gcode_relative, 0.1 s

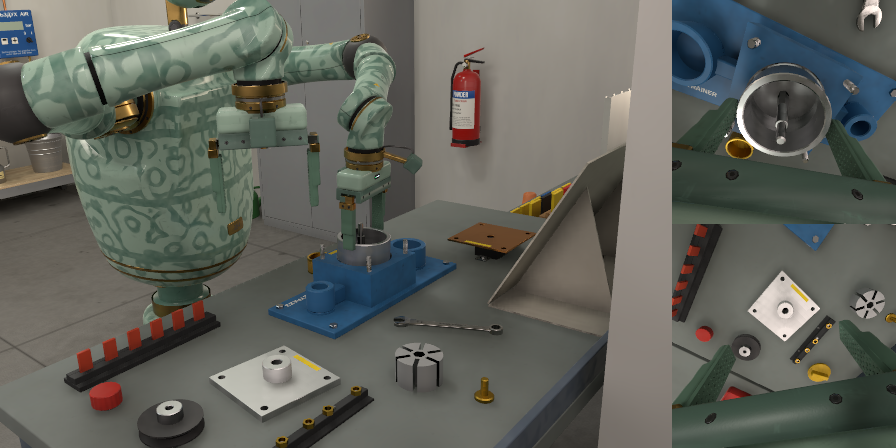R 422 -361 254, 0 0 -100, 88 47 0, 110. L 452 -72 113, -5 2 -100, -17 -99 -1, 93. Base. Camera 822 -1116 491, -36 88 -31, 93 36 -4

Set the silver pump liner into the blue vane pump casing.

T2 G91 G1 X0.0 Y0.0 Z0.0 A0.0 B0.0 C0.0 S82.0
